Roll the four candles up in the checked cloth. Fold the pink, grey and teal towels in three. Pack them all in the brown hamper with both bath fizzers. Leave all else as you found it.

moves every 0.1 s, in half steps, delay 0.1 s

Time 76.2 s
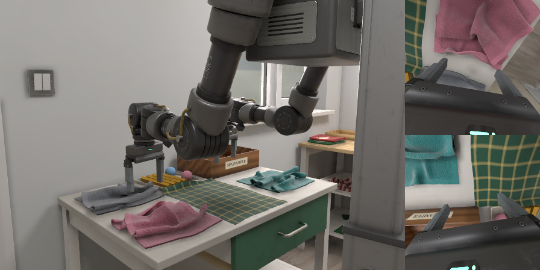C509 R523575588500600500440500420110e576527531 L457575499500600500440500420110e501526434

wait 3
Re489498496
hold
Re483494500
hold
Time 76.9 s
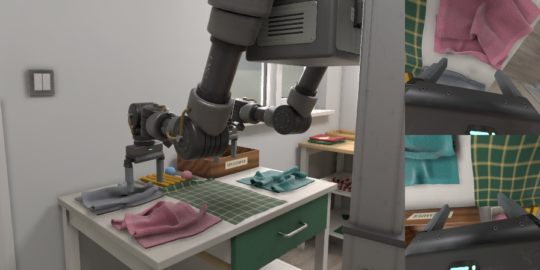C509 R523575588500600500440500420110e574527531 L457575499500600500440500420110e501526434

Re481492505
Re480492507
Re479490509
Re482488512
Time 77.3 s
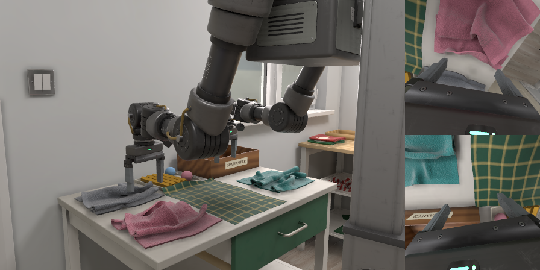C509 R523575588500600500440500420110e571526532 L457575499500600500440500420110e501526434

R501498498500498500460 L500500500500500500460
R501496496500492500460e486494503 L499498502500500500460
R505496493500484500460e486496497 L499498504502500501460
R507496492500478500460e485496494 L497496507501498503460
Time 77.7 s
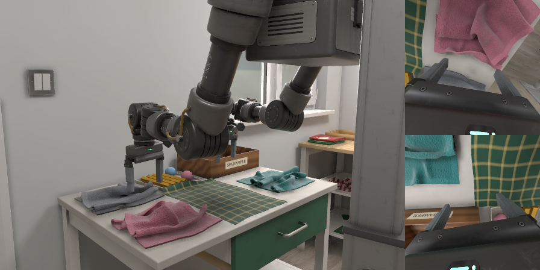C509 R523575588500600500441500419098e568524533 L457575499500600500440500420099e501526434

R506498496500486500462e491498494 L499498508501498503460
R501498498 L498498506501500503461
L499500502502500501500
hold
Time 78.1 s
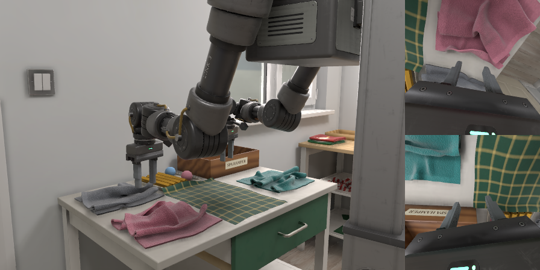C509 R524574587500600500450500414051e566524532 L457574500498600501440500420042e500526435

hold
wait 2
B500500499
B500500494
B500500485
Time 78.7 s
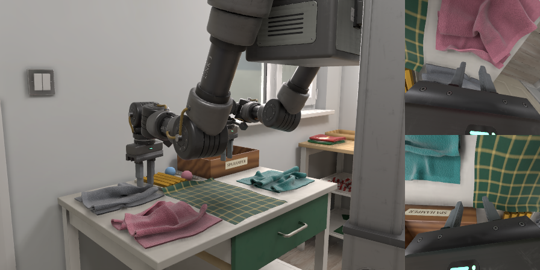C509 R524574587500600500449500414046e566524532 L457574500498600502441500420032e500526435

B500500475
R504500501 B500500465
L504500501 B500500456
R504500501 B500500448
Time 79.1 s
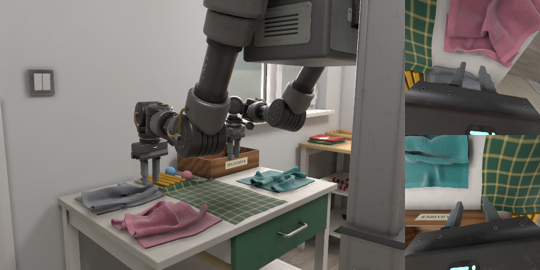C509 R534574590500600500444500417046e572524533 L461574508498600502435500424032e500526439

L502498501 B500500441
B500500435
L501500503 B500500429
R503500499 L502500501 B500500425
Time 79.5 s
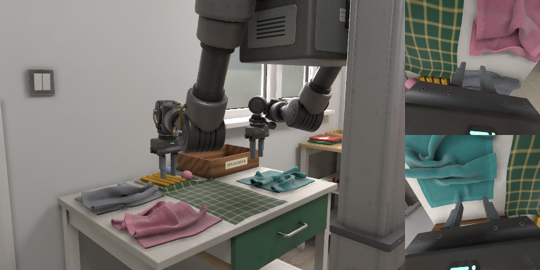C509 R560574595500600500431500428046e588524532 L474574527499600502423500436032e501526452

B500500420
B500500418
B500500416
L500500500 B500500416
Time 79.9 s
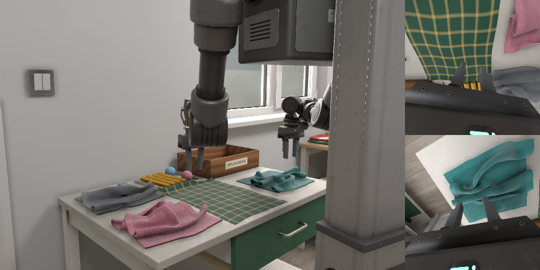C509 R595574595500600500416500446046e608524527 L496574548499600502411500455032e505526470

B500500417
B500500419
B500500423
B500500426
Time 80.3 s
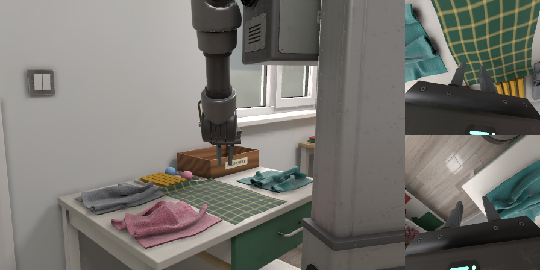C509 R632574586500600500405500467046e627524517 L524574564500600502403500478032e514525486

B500500432
B500500437
B500500444
L498500499 B500500452
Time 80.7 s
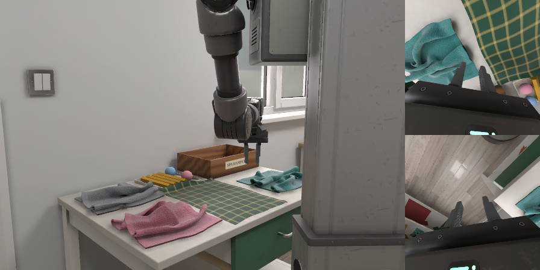C509 R660574571500600500401500487046e642524505 L551574572500600502400500498032e525525498

R497500501 B500500461
B500500470
B500500479
L498500499 B500500489
